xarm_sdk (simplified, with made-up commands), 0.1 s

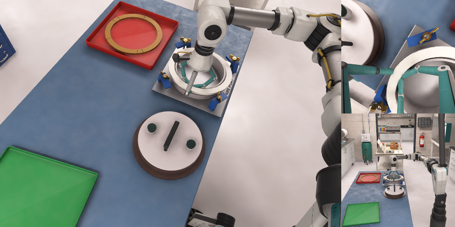R 461 -393 41, 1 12 -99, 1 -99 -12, 16, tips 0 -17 164, 5 12 163, -7 12 163. Base. Camera 391 167 794, 11 -51 -85, -92 -38 10
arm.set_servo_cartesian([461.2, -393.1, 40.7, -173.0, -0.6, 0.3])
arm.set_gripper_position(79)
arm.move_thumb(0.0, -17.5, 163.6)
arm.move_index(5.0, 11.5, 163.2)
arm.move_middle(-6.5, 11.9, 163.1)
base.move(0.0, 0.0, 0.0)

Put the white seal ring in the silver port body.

arm.set_servo_cartesian([461.2, -391.3, 37.3, -173.2, -0.6, 0.4])
arm.set_gripper_position(67)
arm.move_thumb(0.0, -19.4, 164.6)
arm.move_index(13.0, 11.5, 164.2)
arm.move_middle(-13.5, 11.9, 164.1)
base.move(0.0, -0.1, 0.0)
